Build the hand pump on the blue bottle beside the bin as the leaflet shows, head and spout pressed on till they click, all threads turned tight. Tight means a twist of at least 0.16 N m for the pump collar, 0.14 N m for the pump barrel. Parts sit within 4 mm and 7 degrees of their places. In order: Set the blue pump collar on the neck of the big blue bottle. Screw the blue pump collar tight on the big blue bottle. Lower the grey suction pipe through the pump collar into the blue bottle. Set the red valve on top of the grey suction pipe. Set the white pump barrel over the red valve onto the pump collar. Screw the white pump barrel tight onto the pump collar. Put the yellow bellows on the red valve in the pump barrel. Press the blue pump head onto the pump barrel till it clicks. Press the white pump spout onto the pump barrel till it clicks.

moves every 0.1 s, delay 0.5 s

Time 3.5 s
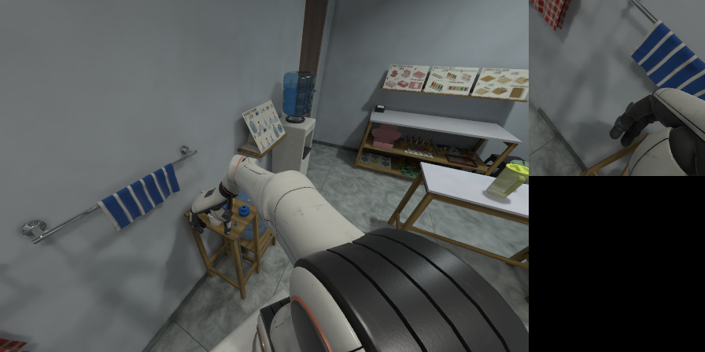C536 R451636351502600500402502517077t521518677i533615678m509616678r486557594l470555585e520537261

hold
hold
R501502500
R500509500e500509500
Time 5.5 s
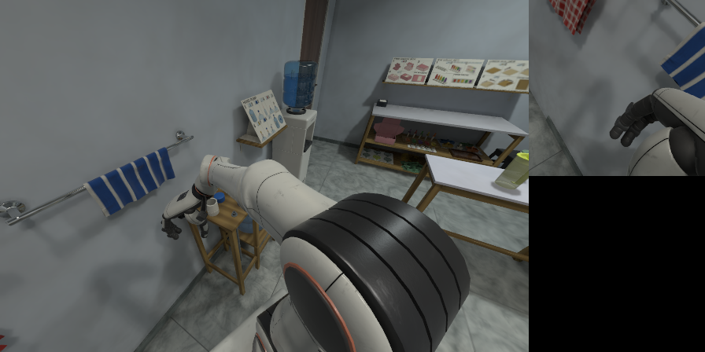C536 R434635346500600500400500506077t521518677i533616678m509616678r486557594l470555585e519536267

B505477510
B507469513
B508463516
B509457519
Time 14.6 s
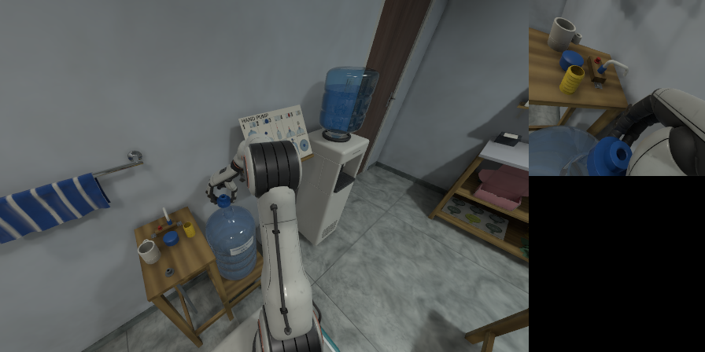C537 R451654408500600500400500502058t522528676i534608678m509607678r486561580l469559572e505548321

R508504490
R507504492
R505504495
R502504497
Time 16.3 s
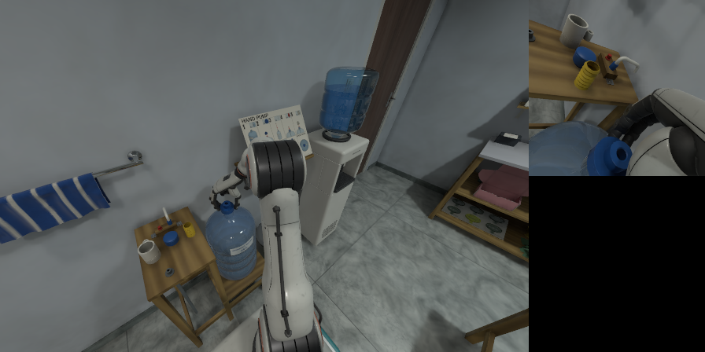C537 R455660403500600500400500502058t522528676i534608678m509607678r486561580l469559572e506547319

R500500499500526499500
R500500498501535499500
R500500498501538500500t502526494i498486497m500489497
R500500498501535500500
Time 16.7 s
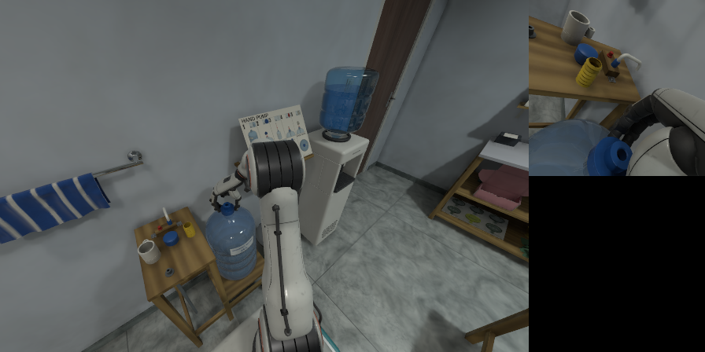C537 R455663403500600500400500503058t522528676i534608678m509607678r486561580l469559572e506548320

R500499499501525500500
R499499499502517499500t503529494i498485498m500488497
R500499499501514499500t504531493i498484497
R500499499501514499500
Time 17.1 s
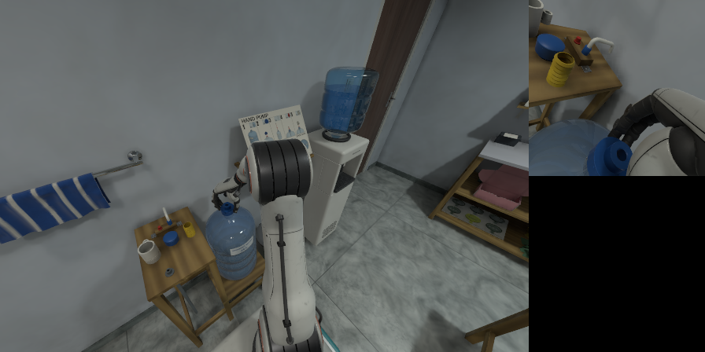C537 R455663403500600499409501542058t521527676i534608678m509607678r486561580l469559572e506543312

R500500500501514500500
R500500499500514500500
R500499499500514499500
R499500500501512499500
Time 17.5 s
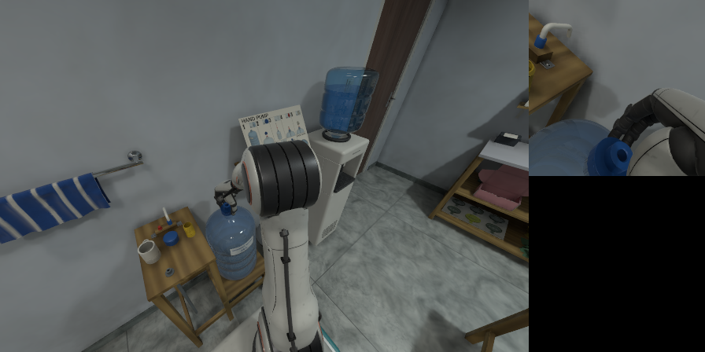C537 R455663403500600499432500573058t521527676i534607678m509606677r486561580l469559572e506540301

R499500500501511500500
R500499500500510500500
R500499500500510500500
R499499500500509500500
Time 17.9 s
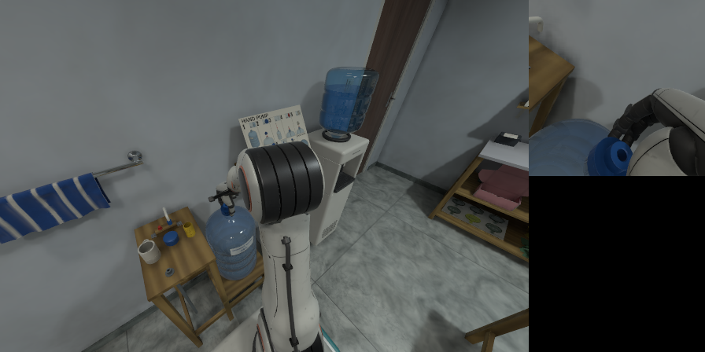C537 R455663403500600499447501585058t521527676i534607678m509606677r486561580l469559572e506539299

R499499500500507499500
R500499500500505499500
R500499500501504500500
R500499500501504500500
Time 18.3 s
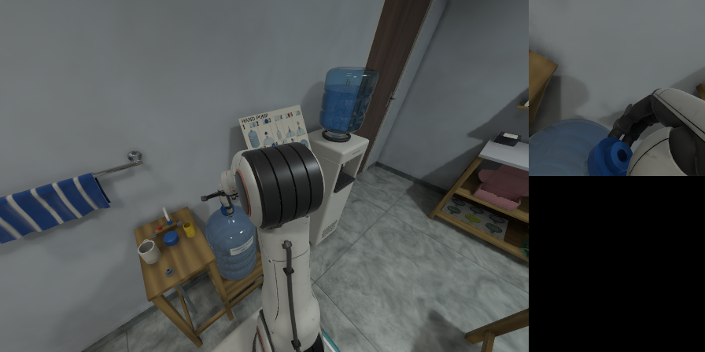C537 R455663403500600499462500593058t521527676i534607678m509606677r486561580l469559572e505539297

R500499500500504500500t506530493i498485497
R500499500500504500500
R500499500500504499500
R499499500500504499500
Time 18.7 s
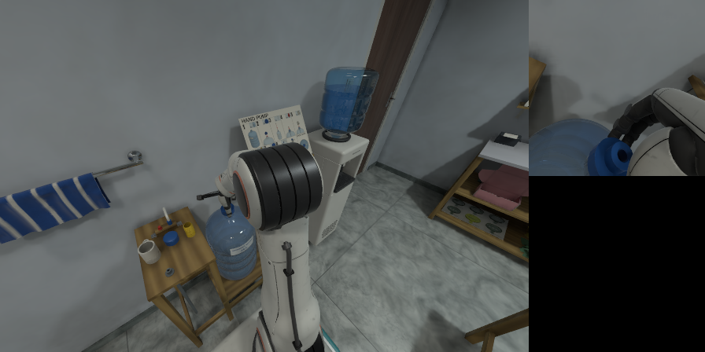C537 R455663403500600500472500596058t520527676i534607678m509606677r486561580l469559572e505538296

R499499500500504500500
R499499500500504500500t505531493i498484497m500487497
R499499500501504500500
R499499500501505500500
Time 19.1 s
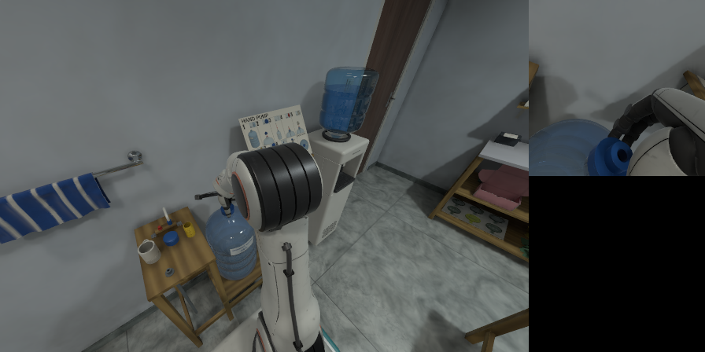C537 R455663403500600500478500597058t521527676i534607678m509606677r486561580l469559572e504538296

R499499500500512500500
R499499500500521500500
R499499501500526499500
R499499501500528499500
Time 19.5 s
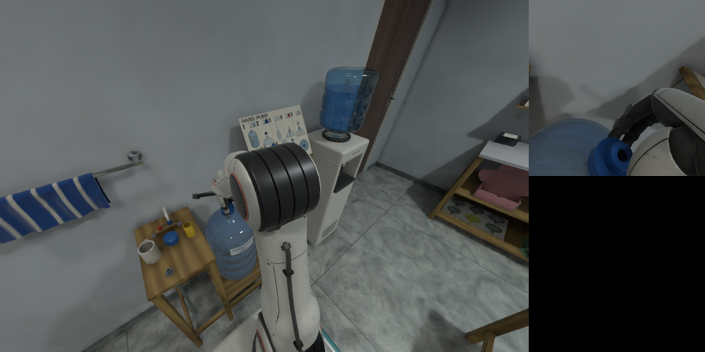C537 R455663403500600500484500599058t521527676i534607678m508606677r486561580l469559572e504539296

R499499501501535499500
R499499501501543499500t506530494i498485498m500489497
R498499502500548499500
R499499502500548499500
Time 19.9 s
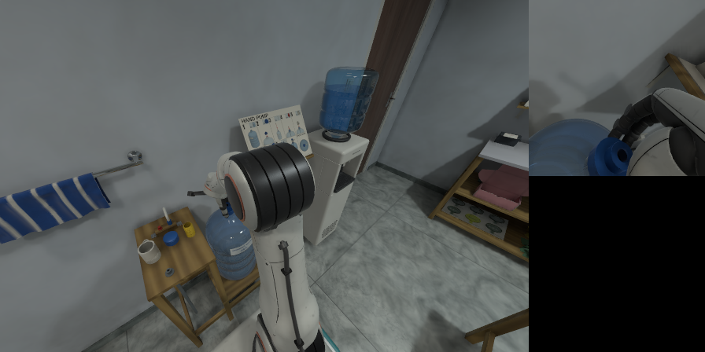C537 R455663402500600500507500600058t521527676i534607678m508606678r486561580l469559572e502539297

R499499502500549499500t505529494i498486497
R499500502500550500500t505525495i498488498m500491498
R499500502499539500500t502511498i499495499m500496499
R500499502499521499500t501500500i501500500m501500500
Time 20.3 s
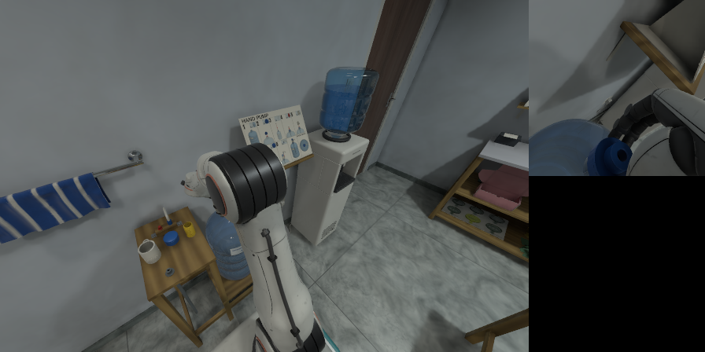C537 R455663403500600500560500580058t521527676i534607678m508606678r486561580l469559572e494542303

R500500501499511499500t501498500i500501500m500501500
R500499501500509500500t502498500i500501500m500501500
R501499501500509501500t501498500i500502500m500501500
R501500499499509501500t500496500i500504500m500503500
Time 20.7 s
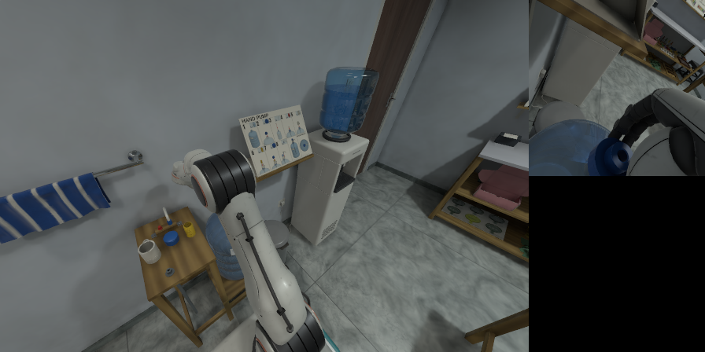C537 R455663403500600501598500519059t520527676i533607678m508606678r486561580l469559572e482552316

R500500499499506500500t500493500i500507500m501507500r500499502l501497504
Ri500505500r500497509l501496505
Rm501503500r500498506l500499506
Rt500499500r500499504l500499504
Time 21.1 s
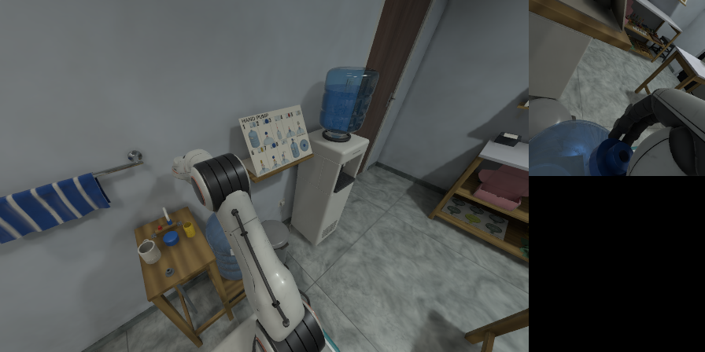C537 R455663403500600501600500500063t521525676i533609678m508609678r486561580l469559572e479557322

Rr500498505
Rl501500502
Rr500498504l501500502
R502499500r500500503l501500502
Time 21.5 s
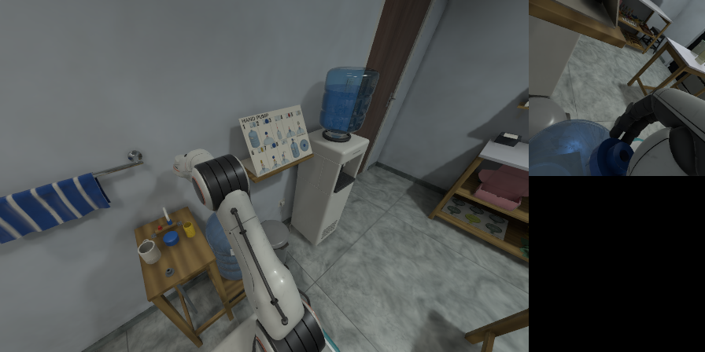C537 R455663403500600500600500493076t521518676i534615678m509616678r486558585l469556577e478559324

Rl500500502
Rl500500503
Rr500501501
hold
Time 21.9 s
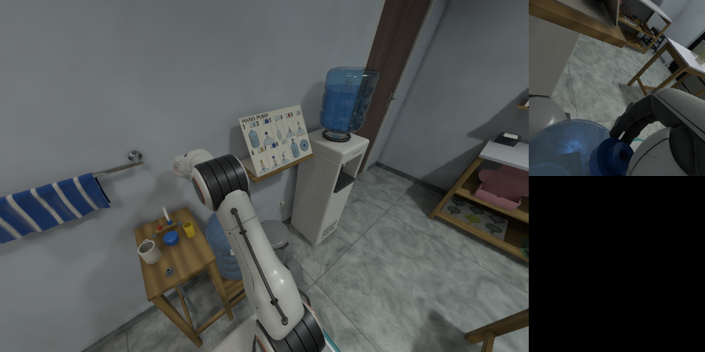C537 R455663403500600500600500493076t521518676i534615678m509615678r486556591l469556580e478559324

R501499499500496500500l501500501
R502499497500484500500
R502499497500471500500
R502498497501459500500
R502498499501451500500
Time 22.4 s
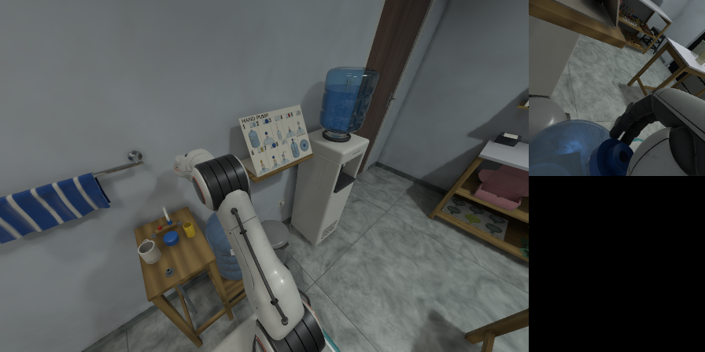C537 R455663403500600500600500493076t521518676i534615678m509615678r486557593l469556584e478559324

R501498499500448501500
R501498499500450501500
R502498499501451501500
R502498499501453501500
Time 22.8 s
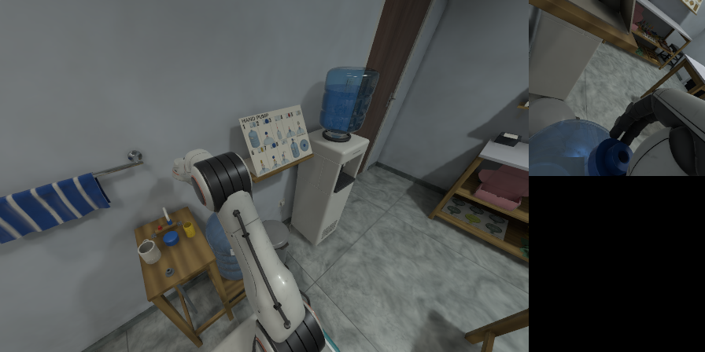C537 R455663402500600499599500517076t521518676i534615678m509615678r486557594l470556584e481554319

R501498499501463501500
R501498499501474501500
R501499500500480501500
R502499500500480501500
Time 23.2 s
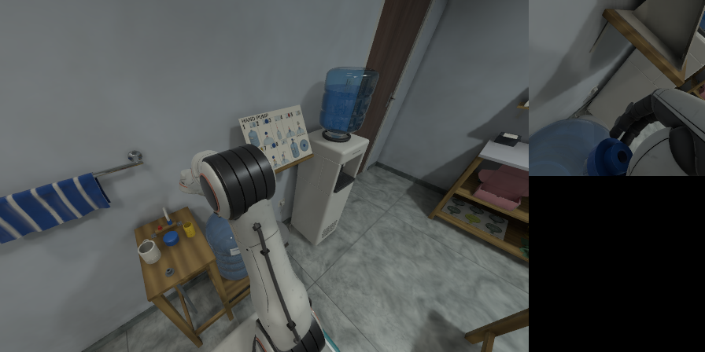C537 R455663403500600499561501579076t521518676i534615678m509615678r486557594l470556584e492543305

R502499500500480501500
R501498500501484501500
R501499501501488501500
R501500500500489500500
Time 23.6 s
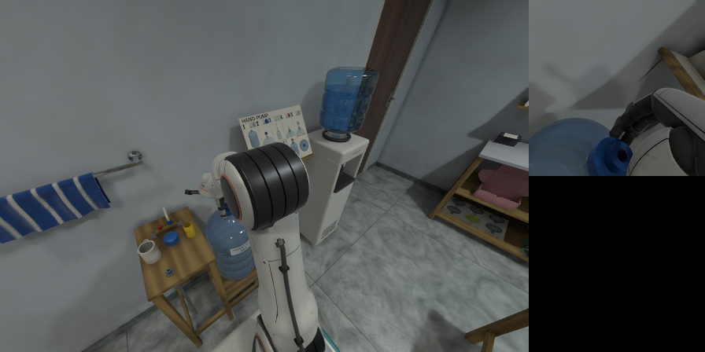C537 R455663402501600499508500600076t521518676i534615678m509615678r486557594l470556584e501539297

R501499500500489500500
R501499500500490501500
R501499500500490501500
R501500500500490500500
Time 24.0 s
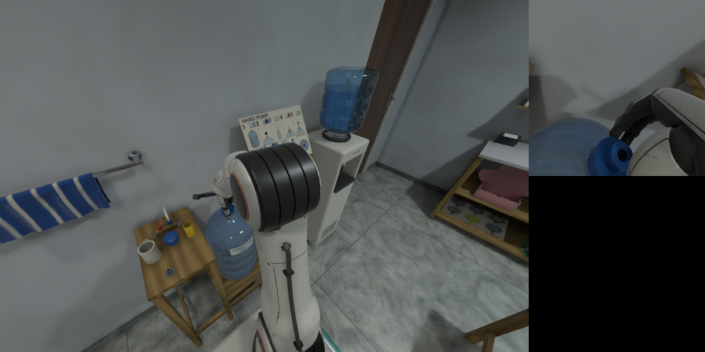C537 R455663402501600500477500597076t521518676i534615678m509615678r486557594l470556584e505538296

R501499500500489500500
R501499499499489501500
R500499500500489501500
R500499500500487500500
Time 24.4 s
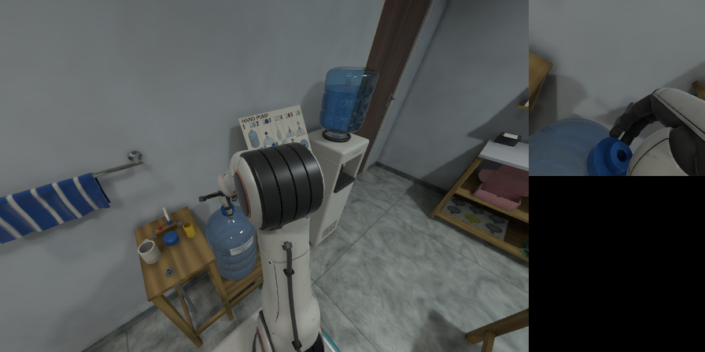C537 R456663403500600500462500592076t521518676i534615678m509615678r486557594l470556584e506539297

R500499500500483500500
R500499500500481501500
R500499500500482501500
R500499500500482501500
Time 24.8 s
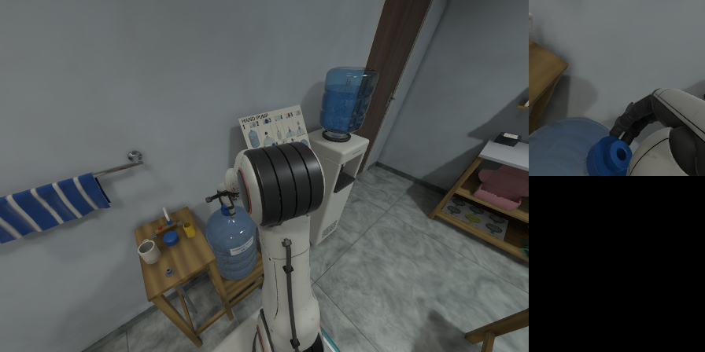C537 R456663403501600500449500586076t521518676i534615678m509615678r486557594l470556584e506539298

R501500500499479500500
R501500500499469500500
R501500500499461500500t500502500i500498500m500498500
R501500500499463500500t500508500i500493500m500492500
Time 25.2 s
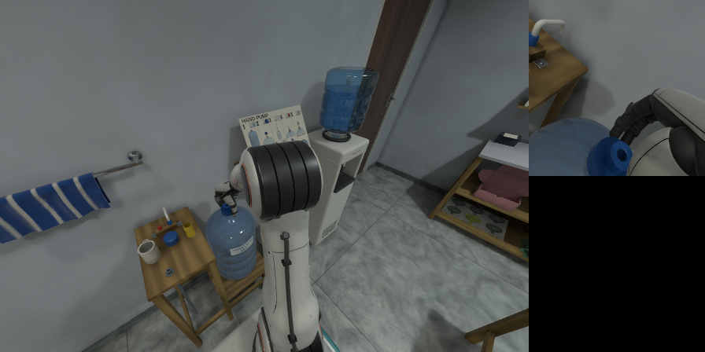C537 R456663403501600500430500571076t521518676i534615678m509615678r486557594l470556584e507540302

R501500500499469500500t500505500m500494500
R501500499499481500500t501509499i500496499m500496499r500500499l500500499
R501500499499493500500t501521497i499490499m500491498r500500496l500500497
Rt503535492i498483497m499484495l500500496
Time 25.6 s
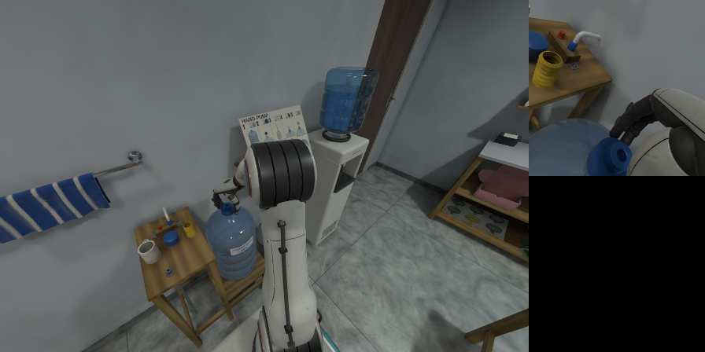C537 R455663403500600501406500535076t521518676i534615678m509615678r486557594l470556584e506544313

R501499499499500500500t503539490i498480497m499482495r500500496l501501496
Rt503540489i498477496m499480494r499500496l501501496
Rm500479494r499500496
Ri498478496m500480495r500501496l500501497
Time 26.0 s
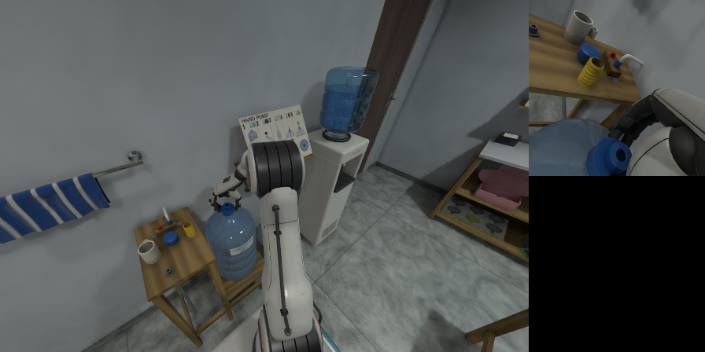C537 R455663403500600501400500498064t521524676i534610678m509609678r486557594l470556584e506548320

Rt503537490i498480496m500482495r500501496l500501497
R501500499500505500500t503531493i498483497m500485496r500501496l500501497
R501501499500517500500t502528494i498484497m500486496r500501496l500501497
R501501499501529500500t502525495i499486498m500487497l500501497
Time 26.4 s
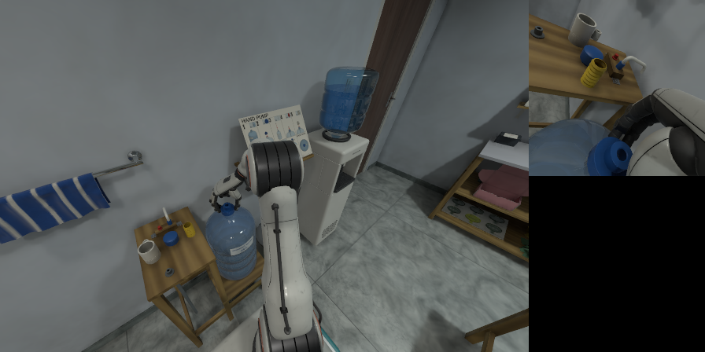C537 R455663403500600500400500497058t521529676i533608678m508607677r486557589l470557579e506549321

R501501499501537500500t502524495i499487498m500488497r500502498
R501501498501540500500t502523495m500489497r499502498
R501501498501534500500t502524495i498487498
R501501499501524500500t502527495i498486498m499487497r499502499
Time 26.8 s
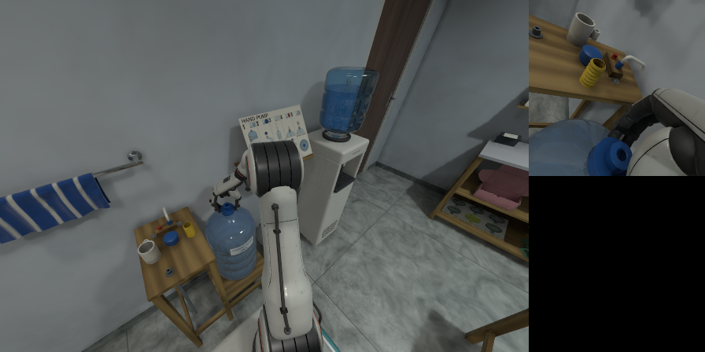C537 R455663403500600500400500500058t521528676i534608678m509606677r486558584l470558575e506548320

R501501499501518499500t503529494i498484498m499486497
R501501499501516499500i498484497r500501499
R501501499501516499500
R501501499500516499500t502528494
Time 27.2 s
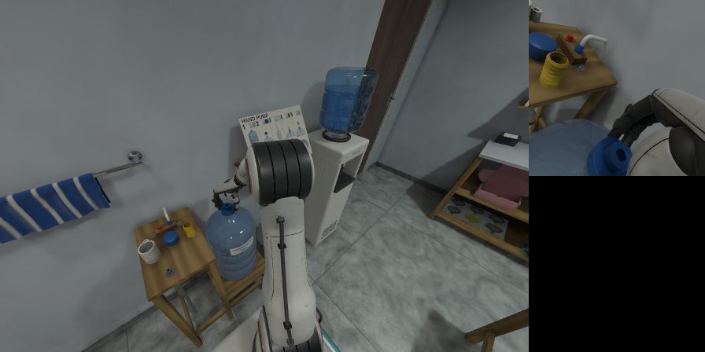C537 R455663403500600499413500549058t521528676i534608678m509606677r486560580l469559573e507542308

R501501499500515499500
R501501499501513499500
R501501499501511499500
R501501499500510500500
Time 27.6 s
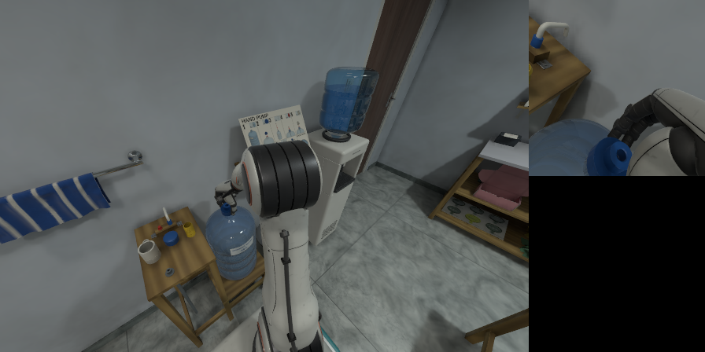C537 R456663403500600500432500573058t522528676i534608678m509606678r486561580l469559572e507540302

R501501499500510500500
R501501499500510500500
R500501499500510499500
R500501499500511499500
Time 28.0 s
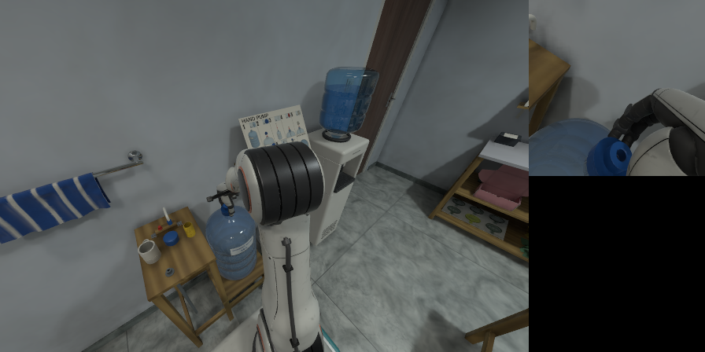C537 R456663403500600500451500587058t522528676i534608678m509606678r486561579l469559572e506539298

R501501499500511500500t502527494i498485497m500488496
R501501499500511500500
R501501499500515499500
R501501499500520499500t502529494m500487497
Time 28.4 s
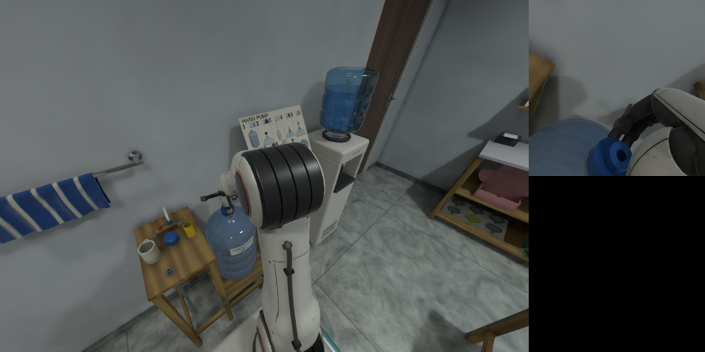C537 R456663403499600500465500594058t522528676i534608678m509606678r486561579l469559572e505539297

R501501500500523499500t503530493i498484497m500486496
R501501500501523499500t503531493i498483497m500485496
R501501500501526499500
R500501500500535499500
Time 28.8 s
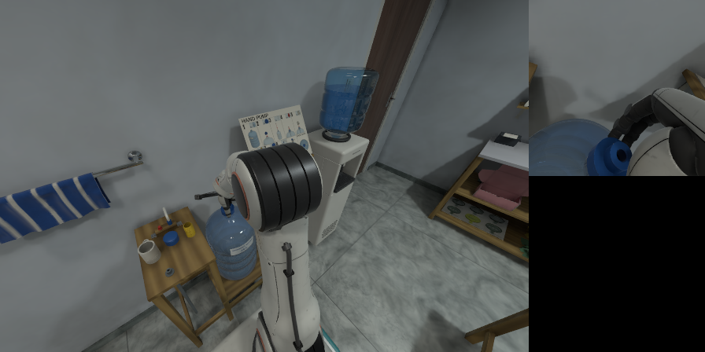C537 R455663403499600500480500598058t521528676i534608678m509606677r486561579l469559572e504538296

R500501500500544499500
R500501500500548499500t502531493m500487497
R500501500500549499500
R500501500500551499500t503530494i498485498
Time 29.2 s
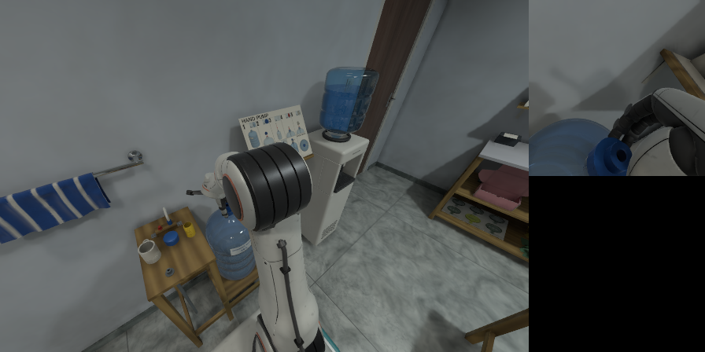C537 R455663403500600500512500599058t521528676i534607678m509606677r486561579l469559572e501539297

R501501500499552499500t503526495i498488498m500489497
R501501500499543499500t501511498i499495499m500495499
R501501500499533499500t501500500i500501500m500501500
R501501500499520499500t501499500i500501500m500501500
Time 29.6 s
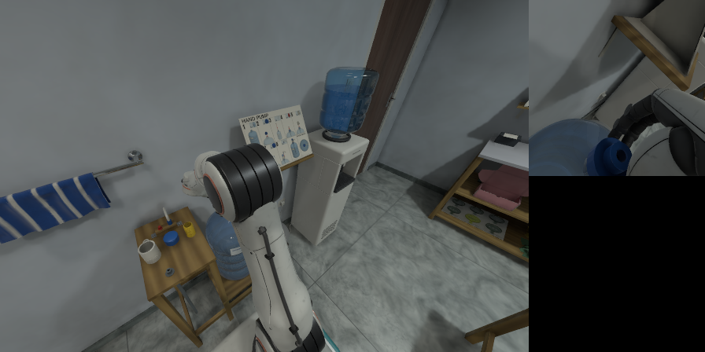C537 R455663402499600500567501574058t521527676i534607678m509606677r486561579l469559572e491544306

R501501500499507500500t501499500i500502500m500502500
Rt501499500i500503500m500502500
Rt501496500i500505500m500505500r500500501l500500501
Rt501493500i500506500m500507500r500499502l500499502
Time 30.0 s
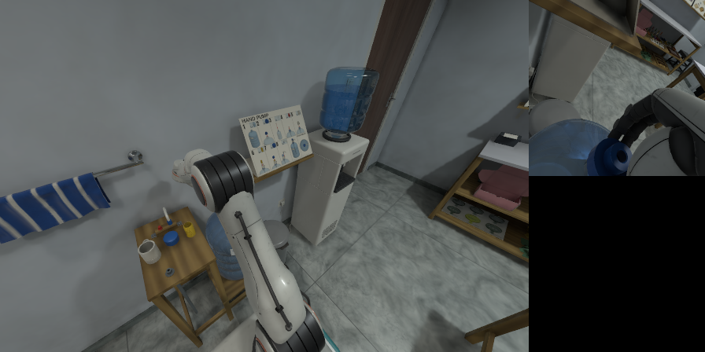C537 R455663402500600501599500511059t520527676i534607678m509606678r486561579l469559572e480555320

R500499499500498500500i500504500r500497509l501497507
R501499499500488500500t500497500r500498506l501498505
R501499499500475500500r500496506l501498508
R501498499500462500500r500498505
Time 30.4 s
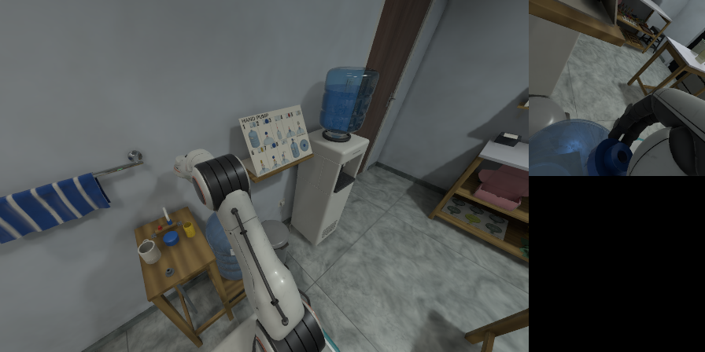C537 R455664402500600500600500493064t520524676i534609678m509608678r486561579l469559572e479559324

R502498499500453500500l501499505
R502498499501450500500r500500503
R501498499501450501500r500501502l501500502
R501498499500450501500r500501502
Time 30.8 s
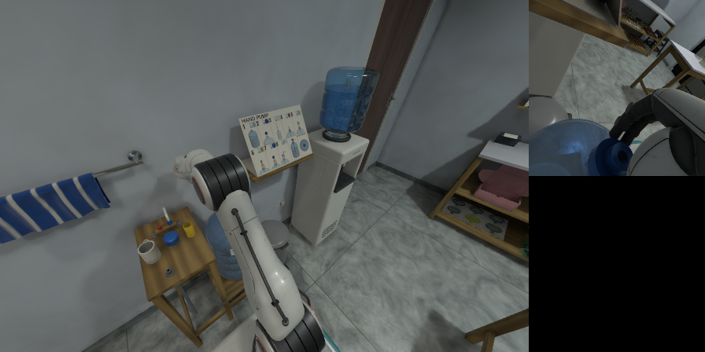C537 R455664402500600500600500500076t521517676i534615678m509615678r486558586l469556578e479557322

R502498499501453501500r500501502
R501498499501460501500
R501498499501470501500
R501498500501477501500
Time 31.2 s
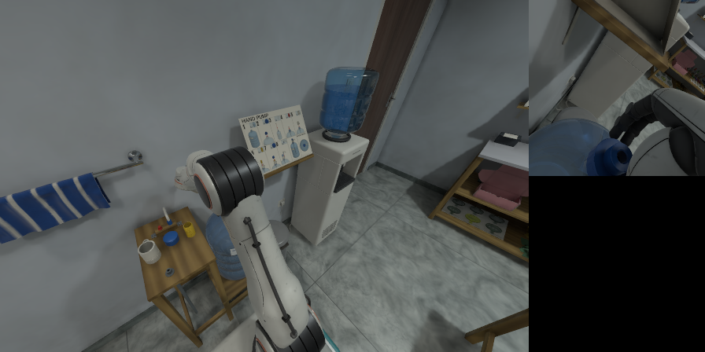C537 R456664403501600499579500561076t521518676i534615678m509615678r486556591l470555584e488547309

R502499500500480501500
R502499500500479501500
R501499501500482501500
R501498501500487501500
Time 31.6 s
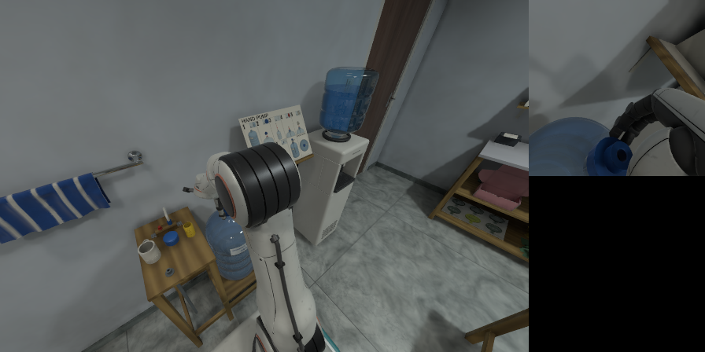C537 R455664402501600499520501598076t521518676i534615678m509615678r486557594l470555585e499540299

R501499500500490501500
R501499500500490501500
R501499500500489500500
R501499500500489500500
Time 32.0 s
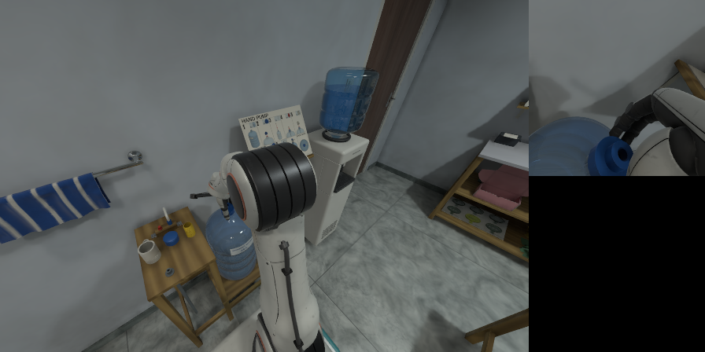C537 R456664402501600499486501599076t521518676i534615678m509615678r486557594l470555585e503539297

R501500500500490501500
R500499500500491501500
R500499499500490500500
R500499499500489500500
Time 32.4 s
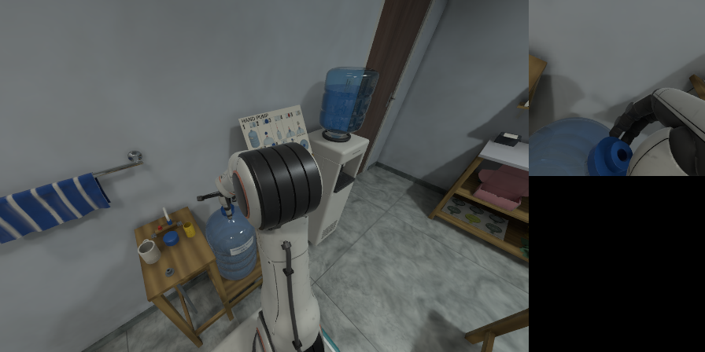C537 R456664403500600499469501595076t521518676i534615678m509615678r486557594l470555585e505539297

R500499500500487501500
R501499500500485501500
R501500500500484500500
R500500500500483500500
